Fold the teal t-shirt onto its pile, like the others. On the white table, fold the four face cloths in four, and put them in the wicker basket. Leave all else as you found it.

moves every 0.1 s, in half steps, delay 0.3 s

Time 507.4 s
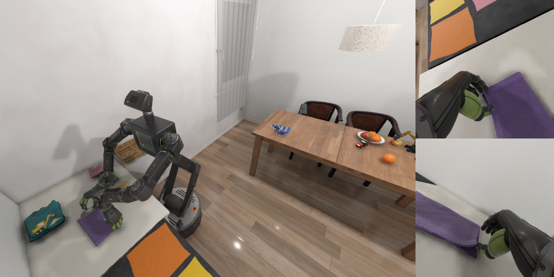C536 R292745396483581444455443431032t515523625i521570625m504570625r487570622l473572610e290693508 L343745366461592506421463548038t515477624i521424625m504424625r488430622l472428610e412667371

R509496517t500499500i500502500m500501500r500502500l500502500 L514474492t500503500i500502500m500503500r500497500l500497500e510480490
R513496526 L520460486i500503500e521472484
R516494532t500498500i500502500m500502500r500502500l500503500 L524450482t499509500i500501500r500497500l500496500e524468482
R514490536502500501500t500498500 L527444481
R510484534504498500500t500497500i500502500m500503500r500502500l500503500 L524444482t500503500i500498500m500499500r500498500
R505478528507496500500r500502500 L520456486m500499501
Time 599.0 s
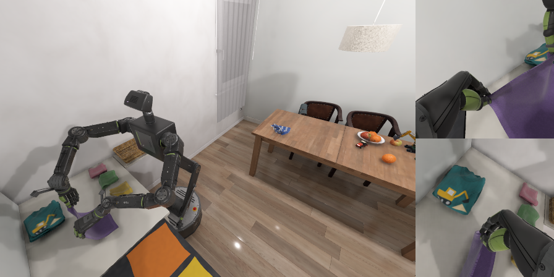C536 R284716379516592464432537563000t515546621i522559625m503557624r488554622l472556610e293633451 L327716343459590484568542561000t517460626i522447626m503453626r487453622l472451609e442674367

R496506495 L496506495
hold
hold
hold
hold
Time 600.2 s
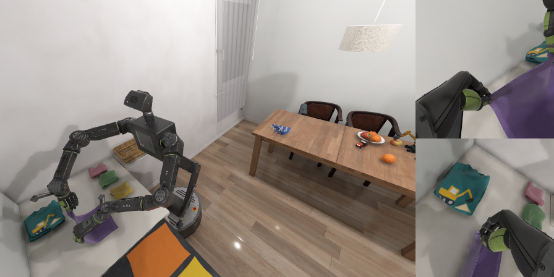C536 R283722377516592464432537563000t515546621i522559625m503557624r488554622l472556610e294638448 L326722341458589484567543560000t517460626i522447626m503453626r487453622l472451609e439678368

R524514530 L524516530498498503500
R524516530 L522518529498498503500e521522512
R521518528 L522520529495500504500e521522512
R519522527 L523522527
R521522528e490526510 L522522526498500503500
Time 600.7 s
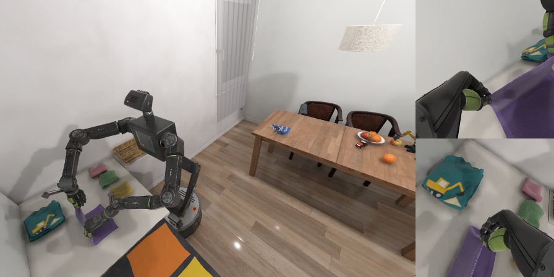C536 R289726385516592464432537563000t515546621i522559625m503557624r488554622l472556610e290639453 L332726349456588481565546560000t517460626i522447627m503453626r487453622l472451609e446685371

R521522528 L520520525497500505500
R519522527 L521524528497500505500
R520522525 L522524526498498503500
R520524525e493522508 L522524526496498502500
R518524524e491530511 L520524525495500504500
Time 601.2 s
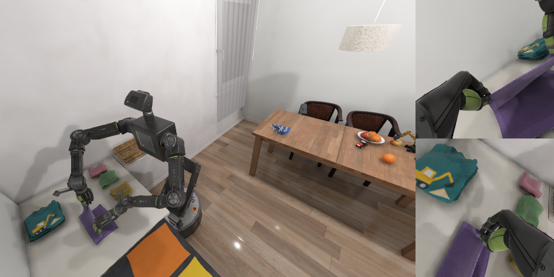C536 R294732392516592464432537563000t515546621i522559625m503557624r488554622l472556610e288642457 L337732356452585478563551558000t517460626i522447627m503453626r487453622l472451609e452691376

R516526523e494528510 L518526524497500505500e509518512
R518526524e496524507 L519528523497500505500e516522523
R517526522e496532511 L517524522495500504500e516524532
R514528520e493552519 L517530522e513524529
R508526514e495550516 L511526513499500502500e506516517
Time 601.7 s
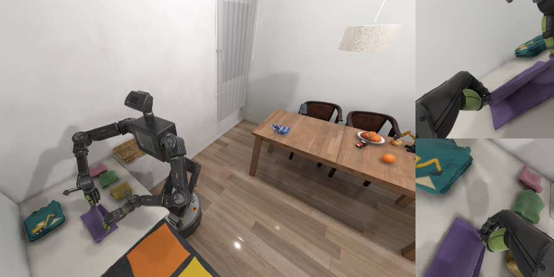C536 R299739398516592464432537563000t515546621i522559625m503557624r488554622l472556610e286647459 L342739362449582475561555558000t517460626i522446627m503453626r487453622l472451609e457698381

R504518509e499532509 L505520507e501510510
R502508504
L502502501
hold
hold
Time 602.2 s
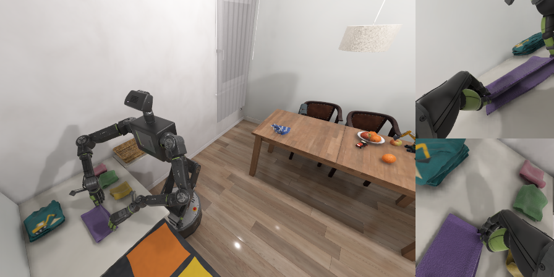C536 R301746401516592464432537563000t515546621i522559625m503557624r488554622l472556610e285657463 L345746365448581474560557557000t517460626i522446627m503453626r487453622l472451609e460703387

Rm501496499 L499494497m501507496
R499496502t502505498i499493498m501499500r500502500l500502500 L498492496t500481492i498512495m501503496r500498500l500498500
R498494503t501493501i499500499m500504500r500507500l500506500 L496492495t499499497i499498498m500489500r500489501l499488501
R497492505t500485503i499505501m500507501r500509500l500506499 L496492495t499501499i500499499m501493499r500492500l499493500
Rt500478503i500512501m500514501r500510500l499512500 L496492495t499515499i500487499m501481500r500487500l499483500
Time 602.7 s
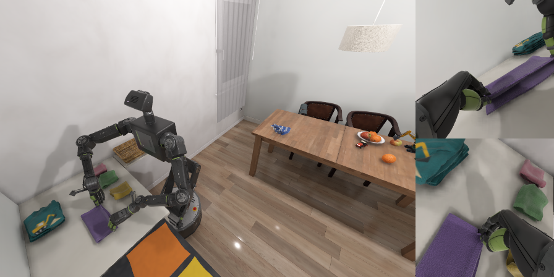C536 R302746401516592464432537563000t515546621i522559625m504557624r488554622l472556610e285658463 L345746365448581474560557557000t517460626i522446627m503453626r487453622l472451609e460703387

R500494504t500481502i500512501m500510501r500510500l500511500 L497492498t499521500i500483499m501482499r500486500l501485499
R501494503t500490501i500507500m500506500r500508500l500510500 Lt499517500m500484500r500488500l501487500
Rt500498500 Lt500507500i500494500m500494500r500492500l501493500
Lt500499500i500501500m500500501
hold
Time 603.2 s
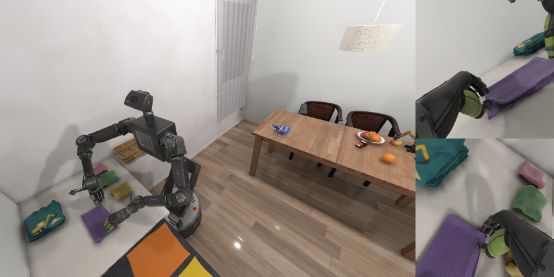C536 R301745402516592464432537563031t515524625i521570626m504569626r488567622l472569609e284657464 L344744364448581474560557557027t515474624i521432625m504432625r487435622l472431609e459702386

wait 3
R501494503t500499500m500501500r500501500l500501500 L509496505t500501500i500499500r500499500
R499490502t500497500i500502500m500503500r500503500l500503500 L517496510t500502500i500498500m500498499r500497500l500498500
R499482502 L526496515
R501478503t500496500i500504500m500504500r500504500l501504500 L533496519t500503500i500498500m500497500l500498500
R501478503 L535490516
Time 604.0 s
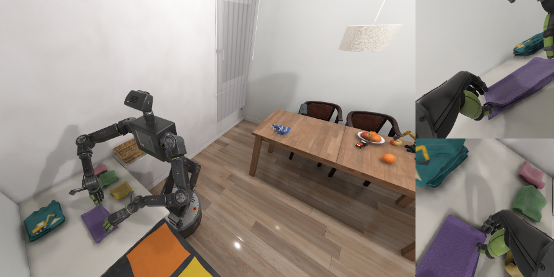C536 R301745402516592464432537563032t515524624i521570626m504570625r488571622l472573609e284657464 L344744364448581474560557557031t515476624i521430625m504430626r487430622l472427609e460702386

R499478502t500496500i500504500m500504500r500504500l500503500 L533484510t500502500i500498500r500498500l500498500
R499478502l500502500 L531476502
R498478503t500497500i500503500m500503500r500503500l500503500 L529472498t500502500i500498500m500498500l500498500e526476487
R500482504l500502500 L528470495e526474487
R502486501t500498500i500502500m500502500r500502500l500502500 L527470497r500499500e526476492
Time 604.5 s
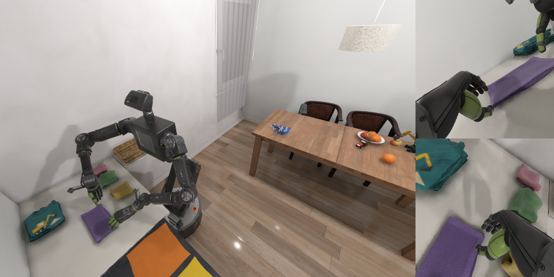C536 R301740402516592464432537563041t515519624i521575626m504575625r487576622l473578609e283654465 L352743367448581474560557557037t515479624i521427625m504427625r487427622l472425609e467701387

R503490495502500501500 L523472497e520480493
R507494488505498503500t500497500i500503500m500503500r500503500l500503500 L519478495500498500500t500502500i500499500m500499500r500498500l500498500e516482493
R509494480510498503500m500502500r500502500 L534474481503488495500
R512494475511498504500t500496500i500504500m500503500r500504500l500504500 L552466466505478487500t501502500i500498500m500498500r500498500l500498500
R513492473510498506500 L560460461507474483500
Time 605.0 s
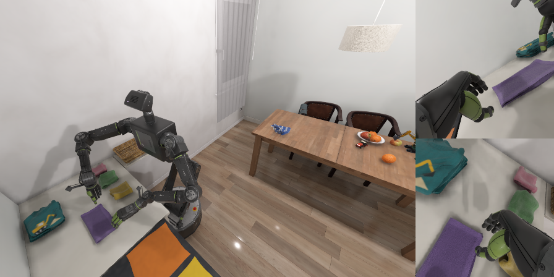C536 R300736402516592464432536563048t515516624i521578626m504579625r487579622l472581609e283652466 L359735366448581474560557557041t515481624i521425625m504425625r487425622l472423609e475694385

R515492474510498506500t500496500i500504500m500504500r500504500l500503500 L560460461508474482500t500502500i500497500m500498500r500498500l501498500
R513492473510498506500l500502500 L560462461508474482500t500502500
R513494473510498506500t500496500i500504500m500504500r500504500l500503500 L560462461508474482500t500503500i500497500m500498500r500497500l500497500e519454483
R513494473510496506500 L560460461510474483500e516452484
R513494473510496506500t501496500i500504500m500504500r500504500l501501500 L561460459507474483500t500502500m500498500
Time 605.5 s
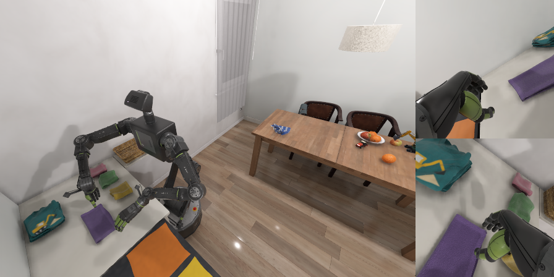C536 R303735396512596474429527565057t515511624i521583626m504582625r487584622l472586609e289652455 L373727358462588470554547570045t515483624i521423625m504423625r487422622l472420610e481685382

R513494473510498506500l500502499 L564464461508476486500
R512494475510498506500t500497500i500503500m500503500r500502500l500503499 L570468467509478489500
R512496475510498506500t500498500 L579470472508478491500
R514502476509498505500r500501500 L587474474507480495500
R518508478507498504500t500499500 L588474475508480498500
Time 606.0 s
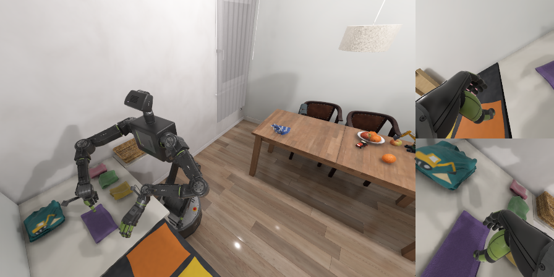C536 R307734388508598484426516565067t515506625i521588626m504588625r487589622l473589609e298653445 L390718347483594472542533585051t515486624i521420625m504420625r487420622l472418610e487674379

R519514479507498504500 L589476478508480498500
R519516479507498504500 L587476477509482496500
R518516481507498504500 L588476475508482498500
R518516481507498504500 L589474473508480498500
R518514481507500504500e560538480 L590476476508480498500
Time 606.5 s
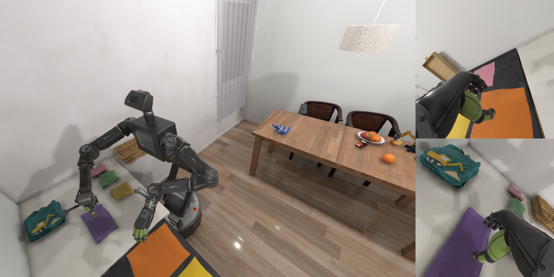C536 R311735381504600493424507565070t515504625i521590626m504589625r487590622l472592608e309657436 L414712339492597477526524593051t515486624i521420625m504420625r487420622l472418610e500659385

R516512484505500503500e553536484 L590474476508482498500
R509510492503500502500e541524489 L582476478506484497500
R505504496e525512493 L551484488504488498500
hold
hold
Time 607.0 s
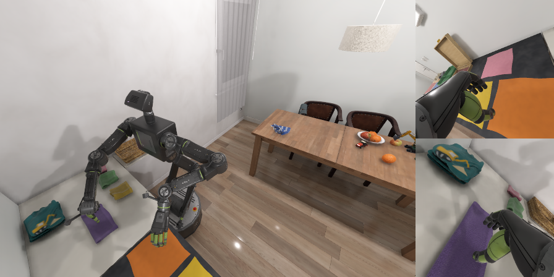C536 R316740376500600500424500565071t515504625i521590626m504589625r487590622l472592608e324665430 L439706332497599484510516598051t515486624i521420625m504420625r487420622l472418610e511643396

hold
hold
hold
R500496504
R499496506 L498496503
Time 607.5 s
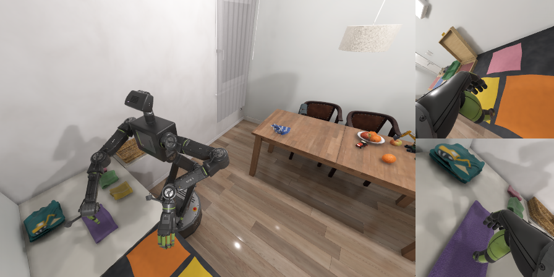C536 R316741375500600500424500564071t515504625i521590626m504589625r487590622l472592608e326666429 L445704330499599486505514599051t515486624i521420625m504420625r487420622l472418610e512640399

hold
hold
hold
R501510503
R501522503 L500498504
R500528504
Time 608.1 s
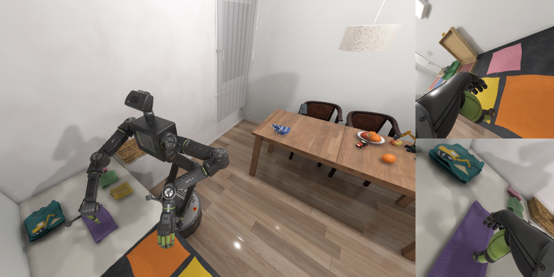C536 R316740375500600500424500564071t515504625i521590626m504589625r487590622l472592608e325666429 L445704330499599486505514599051t515486624i521420625m504420625r487420622l472418610e512641399

R500524504499498502500
R498520503e521526500
R498516503500500500500e522524501
R500512504e521518500
R501510503e517512498
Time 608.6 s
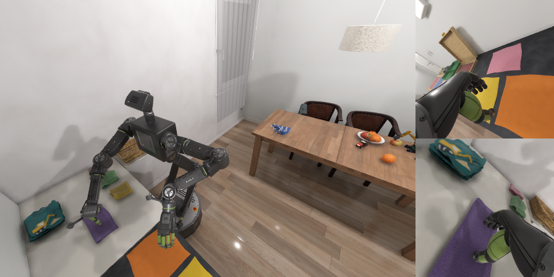C536 R316746375500600500423500564071t515504625i521590626m504589625r487590622l472592608e329670429 L445704330499599486505514599051t515486624i521420625m504420625r487420622l472418610e512640399

hold
hold
hold
hold
hold
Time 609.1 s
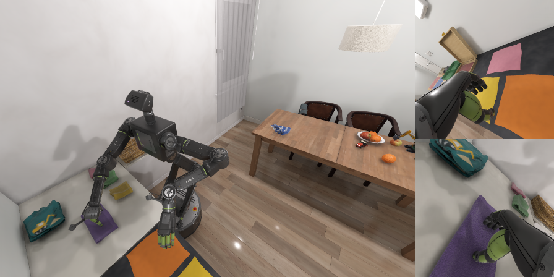C536 R316750375499600500423499564071t515504625i521590626m504590625r487590622l472592608e332674430 L445705330499599486505514599051t515486624i521420625m504420625r487420622l472418610e512640399

Ri500499500
R500500504
hold
Rm501500500
R501500503
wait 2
R499502502
R499506502
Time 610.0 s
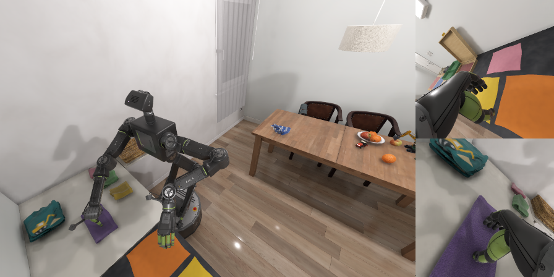C536 R316750375499600500423499564071t515504625i521590626m504590625r487590622l472592608e332674430 L445704330499599486505514599051t515486624i521420625m504420625r487420622l472418610e512640399

hold
R500504504t500499499i500500499m500501500
hold
hold
Rt501500500m499501500
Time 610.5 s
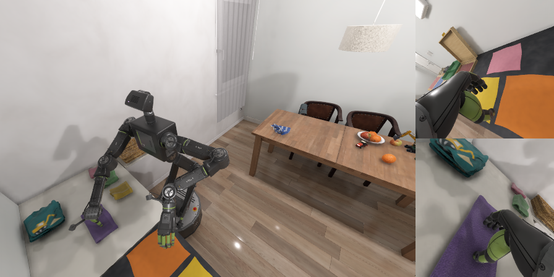C536 R316750375499600500423499564071t515504624i521590625m504590625r487590622l472592608e334674429 L445704331499599486505514599051t515486624i521420625m504420625r487420622l472418610e512640399

Rt501503501i500496501m500500501r500495500l500496501
R501504503t501511501i500492501m500498500r500492500l500493501
Rt501519500i500488501m500495500
Rt501524499i500487500m500494500
Rt501521498i500488499m500493500r500496500l500497500
Rt501513498i500490499m500492500r500493500l500493500
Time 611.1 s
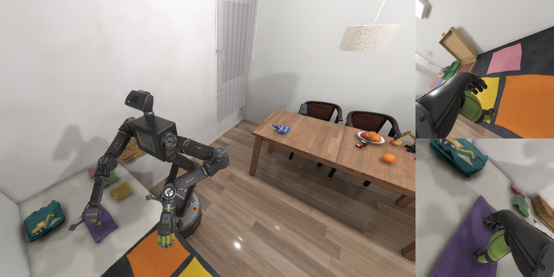C536 R316750375499600500423499564065t515507624i521586625m504589625r487585622l472586609e334674429 L445704331499599486505514599051t515486624i521420625m504420625r487420622l472418610e512641398

Rt501505499i500492499m500493500r500492500
R501504505t500498500i500497500m500496500r500496500
Rt500490501i500504500m500500501r500502500l500502500
Rt499485502i500508501m500503501r500506500l500505500
Rt499485502i500509501
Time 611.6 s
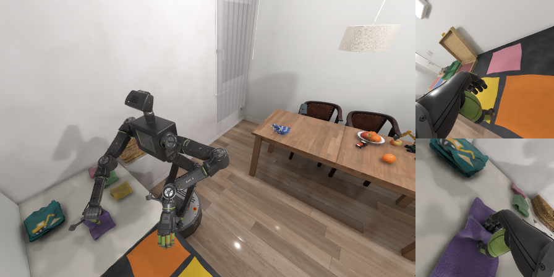C536 R316750375499600500423499564032t516529623i521573625m504578625r487576622l472578609e334674429 L445704330499599486505514599051t515486624i521420625m504420625r487420622l472418610e512641398

Rt499487501i500508501m500503501
Rt500490500i500506500m500503500
Rt500492500i500505500
Rt500499500i500501500m500501500r500495500l500495500
Rt501512499i500495499m500497500r500494500l500494500
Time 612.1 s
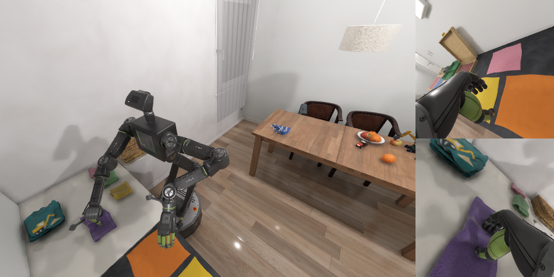C536 R316750375499600500423499564051t515514624i521580626m504580625r487581622l472583609e333674429 L445704331499599486505514599051t515486624i521420625m504420625r487420622l472418610e512641399

Rt501521498i500490499m500495500
Rt502526496i500487499m500493500
Rt502520496i500489499m500493499r500497500l500498500
Rt501513497i500490499m500493499r500495500l500495500
Ri500492499m500493500r500493500l500493500
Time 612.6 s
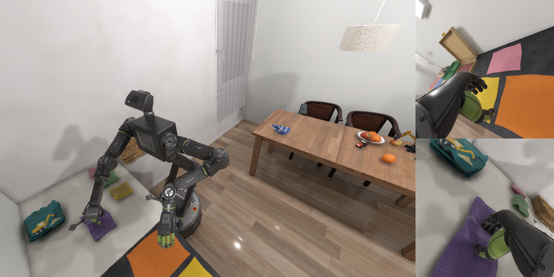C536 R316750375499600500423499564039t515523623i521576625m504578625r487576622l472577609e333674429 L445704331499599486505514599051t515486624i521420625m504420625r487420622l472418610e512641398

Rt500502500i500495499r500494500l500494500
Rt500502500i500495499m500496500r500495500l500495500
Rt500504500i500494500m500496500r500496500l500496500
Rt500506498i500494499
Rt501509497i500492498m500495499r500497500l501497500
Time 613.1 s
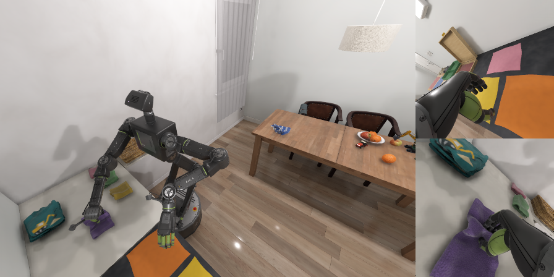C536 R316750375499600500423499564016t516537621i521567624m504569624r487568622l472570609e333674429 L445704331499599486505514599051t515486624i521420625m504420625r487420622l472418610e512641399

Rt501510497i499491498m500494499r500497500l501497500
hold
Rt500510497
Rt501511497i500491498m500495499r500498500l500498500
hold
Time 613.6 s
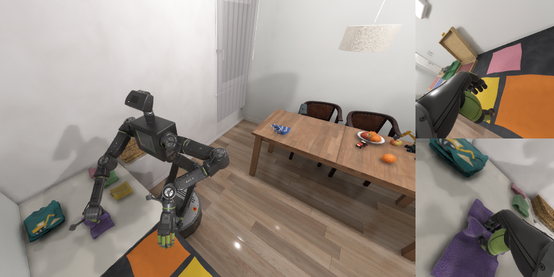C536 R316750375499600500423499564011t516539621i521564625m504566624r487563622l473565609e333674429 L445704331499599486505514599051t515486624i521420625m504420625r487420622l472418610e512640399

Rt501511496i500490497m500494499r500498500
Rt501512496i500489497r500498500l500498500
Rr500498500
Rm501494498
Rr500498500
Rt501512495i499489497m500493498l500499500
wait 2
Rt501513495
Rm501494498
hold
Ri500489496r500499499
R502504504
R502494504
R503482502
R501464503i500489497
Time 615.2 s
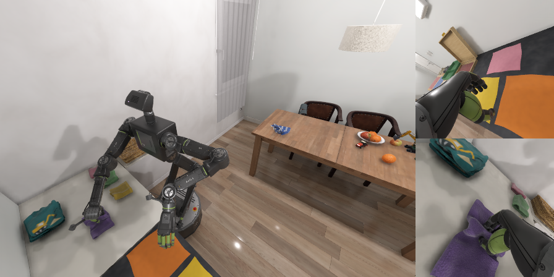C536 R316750375499600500423499564010t516539622i521563625m504564625r487559622l473560609e333674429 L445704331499599486505514599051t515486624i521420625m504420625r487420622l472418610e512641398

R500450504
R500444504
R501444503m500494498r500499500
R499444502
R501448503i499489496
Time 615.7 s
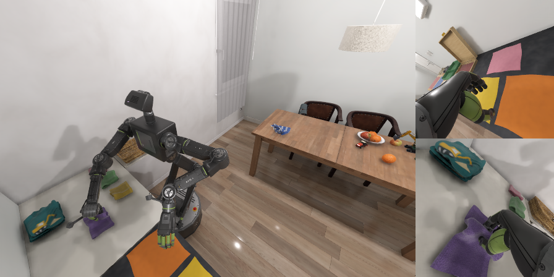C536 R316742375499600500423500564009t517539622i521563625m504564625r487559621l473560609e327671430 L445704330499599486505514599051t515486624i521420625m504420625r487420622l472418610e512640399

R501446503l500499500
R501446503
R498446503
R500446504
R501446503
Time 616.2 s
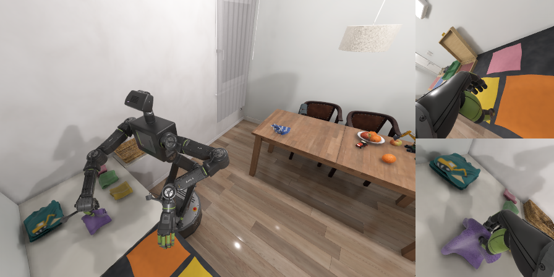C536 R316728375499600500423500564009t516539622i521563625m504564625r487558622l473560609e320664431 L445704330499599486505514599051t515486624i521420625m504420625r487420622l472418610e512640399

R499448502
R501458503
R501468503e501480498
Re502484497 Le501504498
R498494503
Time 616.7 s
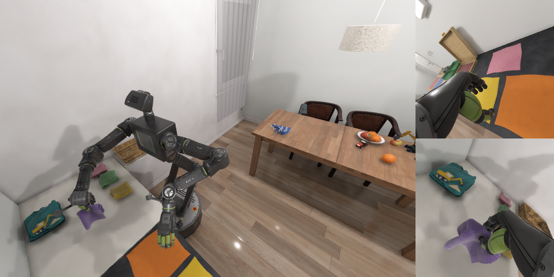C536 R316715375499600500423500564009t516539622i521563625m504564625r487558622l473559609e317657431 L445704330499599486505514599051t515486624i521420625m504420625r487420622l472418610e512640399

hold
hold
R501498503
hold
hold
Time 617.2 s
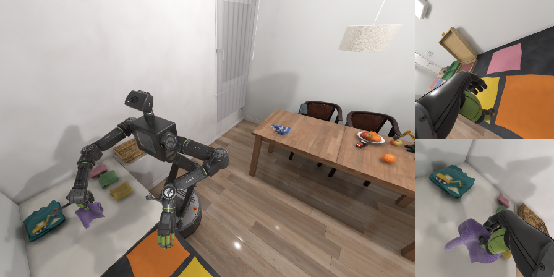C536 R316712375499600500423499564009t516539622i521563625m504564625r487558622l473559609e316654431 L445704330499599486505514599051t515486624i521420625m504420625r487420622l472418610e512641399

hold
hold
hold
hold
hold
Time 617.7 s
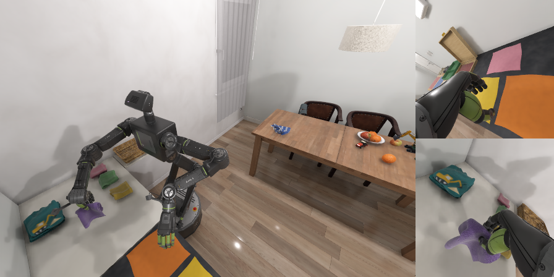C536 R316712375499600500423499564009t516539622i521563625m504564625r487558622l473559609e316654431 L445704330499599486505514599051t515486624i521420625m504420625r487420622l472418610e512641399

hold
hold
hold
hold
hold
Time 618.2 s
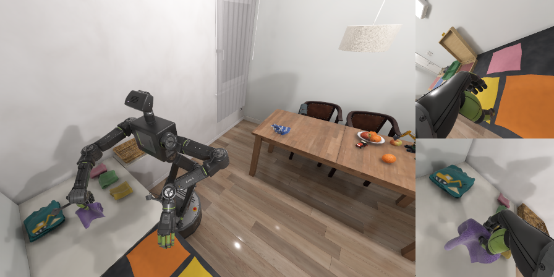C536 R316712375499600500423499564009t516539622i521563625m504564625r487558622l473559609e316654431 L445704330499599486505514599051t515486624i521420625m504420625r487420622l472418610e512641399

hold
hold
hold
hold
hold
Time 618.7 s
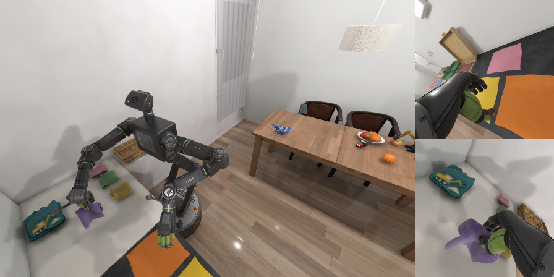C536 R316712375499600500423499564009t516539622i521563625m504564625r487558622l473559609e316654431 L445704330499599486505514599051t515486624i521420625m504420625r487420622l472418610e512641399

hold
hold
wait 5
R501502503496500495500
R503506499492500491500e489498507
R505510499487500483500i500489497e478492510
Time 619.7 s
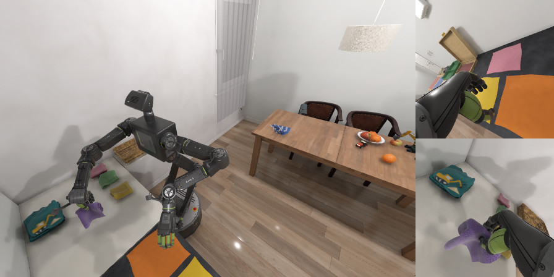C536 R316712375499600500423499564009t516539622i521563625m504564625r487558622l473559609e316654431 L445704330499599486505514599051t515486624i521420625m504420625r487420622l472418610e512641399

R506512497482500480500t501514495e469496517
R508514498481500477500r500499500e466508522
R509512496481500477500i499489496m500494498e469508521
R509518496481500477500t501516494r500499500e470518524
R509516496483500478500i499489497l500499500e473522526
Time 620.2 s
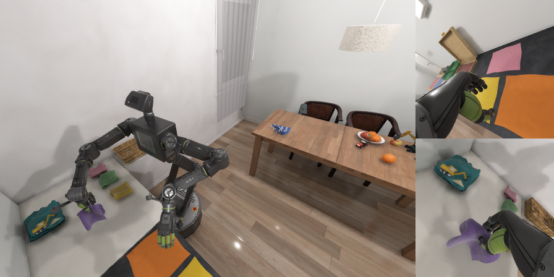C536 R318715373512599489424516563010t517538623i521562625m504563625r487558621l473559609e311653434 L445704330499599486505514599051t515486624i521420625m504420625r487420622l472418610e512641399

R505512499485500482500e477518524
R502512501489500487500e483514518
R497510505493500492500m501494498r500499500e487506511
R491510511496500495500t501518493i500489496e486504513
R482516519496500495500e480514523
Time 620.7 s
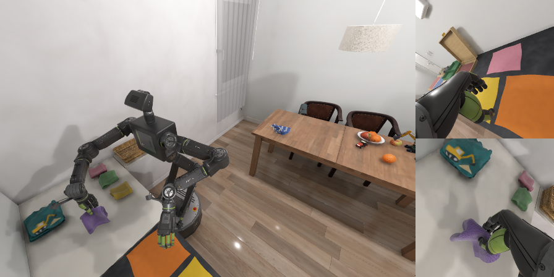C536 R321719371530592475429539559009t516537623i521561625m504562625r487557621l473559609e303657440 L445704330499599486505514599051t515486624i521420625m504420625r487420622l472418610e512640399

R474524524496500495500
R469526526496500495500i499490497
R471528527496500495500
R472526525494500494500r500499500
R474526524494500494500l500499500
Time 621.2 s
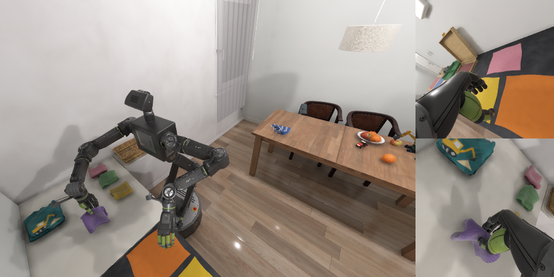C536 R317724375534589471432545557009t516537623i521560625m504561625r487557622l473558609e298660446 L445704330499599486505514599051t515486624i521420625m504420625r487420622l472418610e512640399

R472526525494500494500
R473528526494500494500
R472528525493500492500
R472528525493498492500t501519493
R472526525494500494500
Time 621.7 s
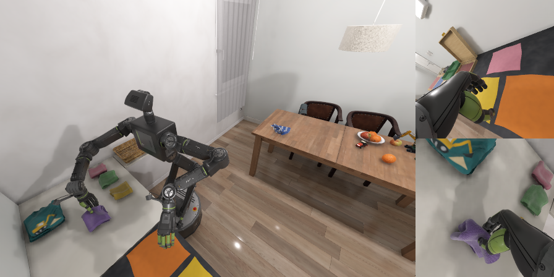C536 R310732381539586467434551555009t516536624i521560625m504561625r487556622l472558609e292665455 L445704330499599486505514599051t515486624i521420625m504420625r487420622l472418610e512640399

R473526526494500494500i500490497
R472526525494500494500m500494498
R471526527494500494500i500489496r500499500
R471524527494500494500
R473524526495500493500t501520492
